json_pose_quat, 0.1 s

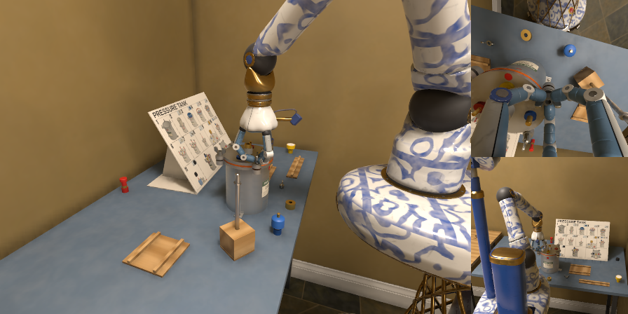R 432 23 176, -1 -1 -100, 31 95 -1, 11, tips 0 -14 132, 10 4 132, -13 8 132. Base. Camera 276 649 453, 30 -87 -38, -94 -33 0
{"arm": {"position": [0.432, 0.023, 0.176], "rotation": [0.005, -0.156, -0.988, 0.006], "gripper": 0.011, "thumb": [0.000, -0.014, 0.132], "index": [0.010, 0.004, 0.132], "middle": [-0.013, 0.008, 0.132]}, "base": [0.000, 0.000, 0.000]}

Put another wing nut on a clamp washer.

{"arm": {"position": [0.433, 0.024, 0.173], "rotation": [0.008, -0.382, -0.924, 0.008], "gripper": 0.000, "thumb": [0.000, -0.009, 0.130], "index": [0.003, 0.003, 0.129], "middle": [-0.005, 0.002, 0.128]}}
